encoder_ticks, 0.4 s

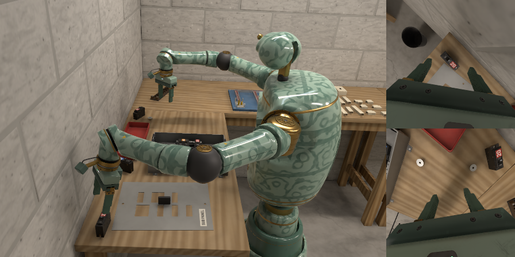R joints 105 38 -94 63 -122 112 108, 610 -320 1015, 1 0 -100, 87 -50 1, 62. L joints 106 57 -101 77 112 -96 93, 586 448 982, 17 16 -97, 68 -73 0, 88. Torso joints 304. Base. Camera 166 1155 1661, 17 -87 -47, -98 -22 4
3241,2485,978,2766,657,3322,3275,62,3249,2692,902,2926,3318,959,3111,88,304,0,0,2048

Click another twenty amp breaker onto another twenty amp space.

3241,2486,978,2766,657,3323,3275,62,3268,2642,868,2821,3453,881,3430,88,304,0,0,2048
